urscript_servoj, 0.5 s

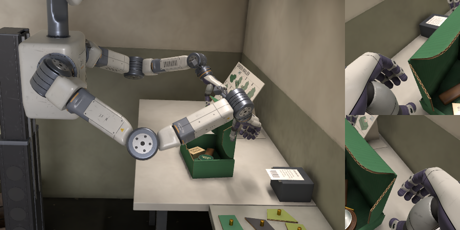R joints 56 18 -22 66 64 -81 -15, 687 -125 184, -14 33 -94, 77 63 10, 41, tips 15 19 124, 21 75 126, 4 75 125, -12 76 122, -28 78 110. L joints 59 42 -49 85 78 -61 10, 652 170 185, -6 -35 -93, -90 42 -11, 40, tips 15 -19 124, 21 -75 125, 4 -75 125, -12 -76 122, -28 -78 110. Torso joints 695. Base. Camera 348 -1442 745, 7 93 -35, 100 -6 5
servoj([0.9831, 0.3079, -0.3871, 1.1455, 1.1250, -1.4210, -0.2642]) # right
rq_move(146) # right
set_thumb([0.015, 0.019, 0.124]) # right
set_index([0.021, 0.075, 0.126]) # right
set_middle([0.004, 0.075, 0.125]) # right
set_ring([-0.012, 0.076, 0.122]) # right
set_little([-0.028, 0.078, 0.110]) # right
servoj([1.0308, 0.7345, -0.8528, 1.4862, 1.3690, -1.0568, 0.1796]) # left
rq_move(147) # left
set_thumb([0.015, -0.019, 0.124]) # left
set_index([0.021, -0.075, 0.125]) # left
set_middle([0.004, -0.075, 0.125]) # left
set_ring([-0.012, -0.076, 0.122]) # left
set_little([-0.028, -0.078, 0.110]) # left
set_torso([0.695])
set_base([0.000, 0.000, 0.0000])

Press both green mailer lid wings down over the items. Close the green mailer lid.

servoj([0.9682, 0.2568, -0.4211, 1.1989, 1.0786, -1.3977, -0.1844]) # right
rq_move(145) # right
set_thumb([0.015, 0.018, 0.124]) # right
set_index([0.021, 0.075, 0.125]) # right
set_middle([0.004, 0.075, 0.126]) # right
set_little([-0.028, 0.079, 0.110]) # right
servoj([1.0512, 0.6588, -0.8846, 1.4928, 1.2873, -1.0538, 0.2693]) # left
set_thumb([0.015, -0.020, 0.124]) # left
set_index([0.021, -0.075, 0.126]) # left
set_little([-0.027, -0.078, 0.110]) # left
set_base([0.000, 0.000, -0.0004])
